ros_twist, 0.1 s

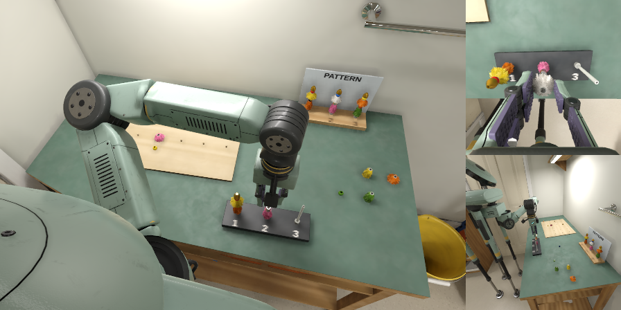R 485 -157 142, 0 0 -100, 0 -100 0, 29. Base. Camera 178 -151 738, 56 15 -82, 22 -97 -2

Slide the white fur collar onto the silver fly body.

twist: {linear: {x: 0.000, y: 0.000, z: -0.013}, angular: {x: 0.00, y: 0.00, z: 0.00}}
gripper: {position: 0.000}
cmd_vel: {linear: {x: 0.000, y: 0.000}, angular: {z: 0.00}}
